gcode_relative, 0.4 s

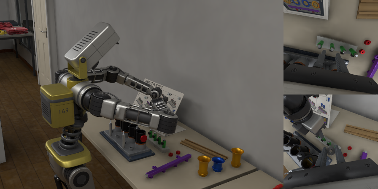R 489 -94 190, 46 44 -77, 69 -72 0, 25. L 528 23 116, -1 0 -100, -3 -100 0, 33. Base. Camera -533 -1413 931, 53 79 -33, 83 -55 2

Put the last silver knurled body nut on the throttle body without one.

T1 G91 G1 X0.0 Y0.0 Z0.0 A0.0 B0.0 C0.0 S15.3
T2 G91 G1 X2.9 Y-5.3 Z-8.8 A0.0 B-0.3 C-1.3 S32.8
